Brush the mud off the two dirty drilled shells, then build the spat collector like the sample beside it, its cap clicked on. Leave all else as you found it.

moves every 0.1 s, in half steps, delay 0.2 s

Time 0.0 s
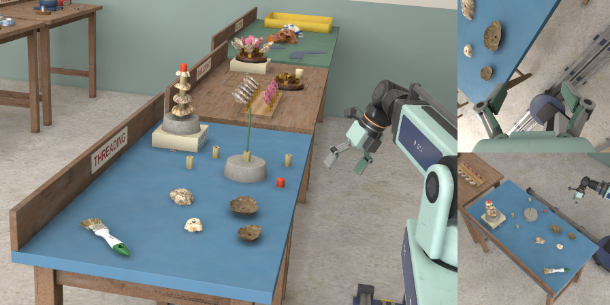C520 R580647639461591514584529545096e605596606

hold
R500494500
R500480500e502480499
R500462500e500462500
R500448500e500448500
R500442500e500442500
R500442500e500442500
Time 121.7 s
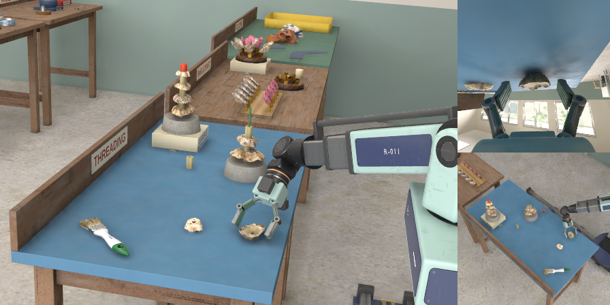C520 R523679611459569441583501444083e558631624

hold
hold
hold
hold
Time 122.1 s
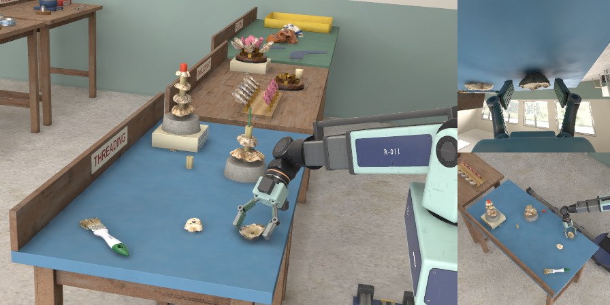C520 R523679611459569441583501444064e558631624

hold
hold
hold
R501478498
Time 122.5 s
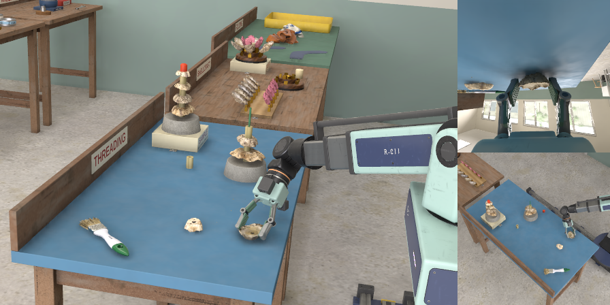C520 R523679611459569441583501444055e558631624

R501454498
R501436498
R500436500497504495500
R500456500481530473500
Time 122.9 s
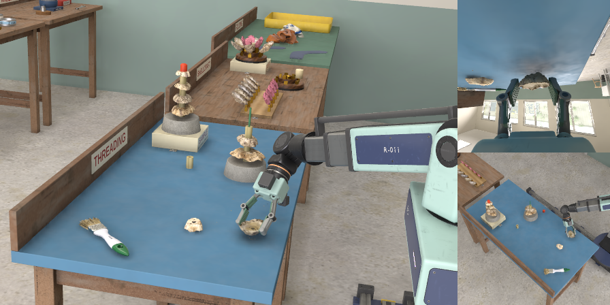C520 R523675610459570441583501444055e558628624

R500476500465558450500
R500494500451580433500
R500498500449588426500
R500500500448588424500
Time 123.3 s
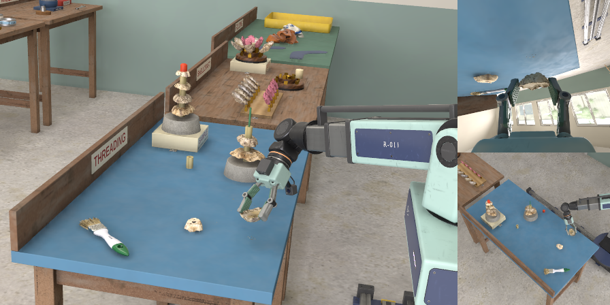C520 R523667610459570441567478429055e558621623

R500500500448588424500
R500500500448588424500
R500500500448590424500
R500500500448590424500
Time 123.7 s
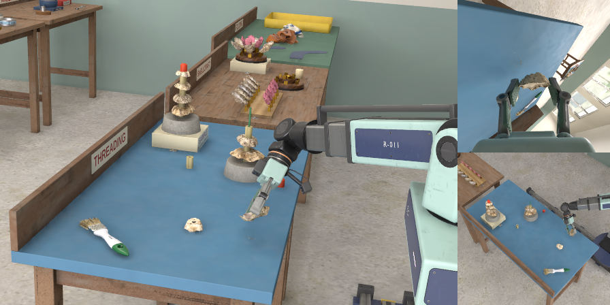C520 R523667610460570441504436423055e558621623

R500500500448590424500
R500500500447590425500
R500500500447590425500
R500500500448590424500
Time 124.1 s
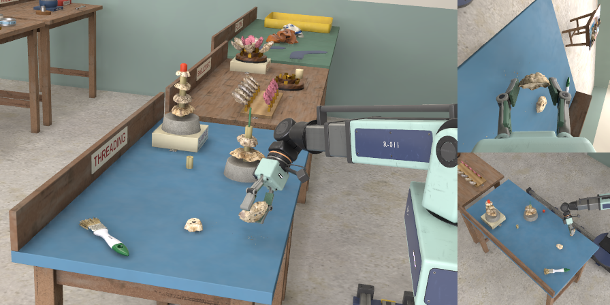C520 R523667610460570441438432462055e558621623

R500500500448588424500
R500500500448588424500
R500502500448584430500
R497506497453562456500
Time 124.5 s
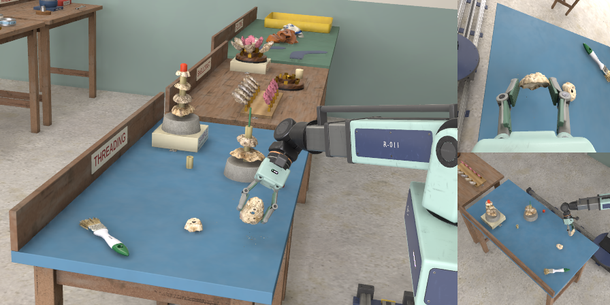C520 R523667610460570441409466523055e558621623

R492512491459538490500
R491516489466522515500
R489516488468516524500
R491516489469516526500
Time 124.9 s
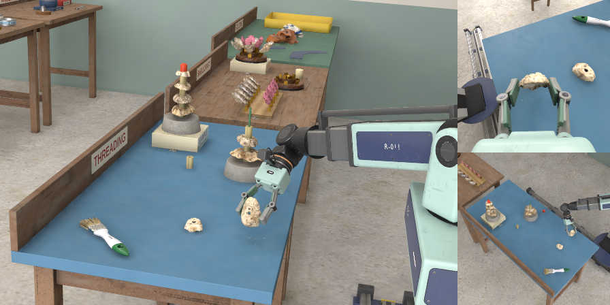C520 R522669609453562437419499558055e560624624

R489518488469514526500
R491522489472514523500
R494524492478510516500
R502524501495506503500
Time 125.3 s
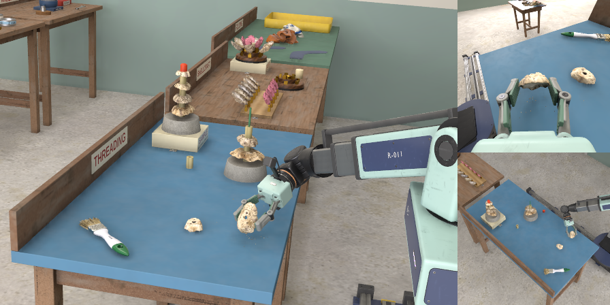C520 R520672607439541432425498566055e565637625

R510524509512502487500
R512522514526502477500
R513520512530500471500
R510522509533500468500
